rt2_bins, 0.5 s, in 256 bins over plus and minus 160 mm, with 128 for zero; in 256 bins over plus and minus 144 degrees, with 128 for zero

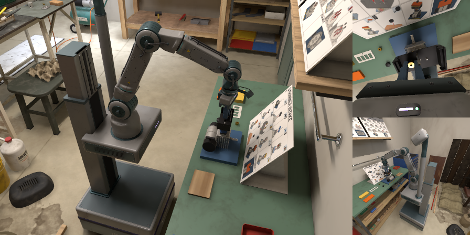R 539 63 179, 0 1 -100, -19 -98 -1, 16. Base. Camera 621 -967 987, -23 74 -63, 96 30 0

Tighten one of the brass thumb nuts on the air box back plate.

0 127 128 128 128 128 75 230 128 128 128
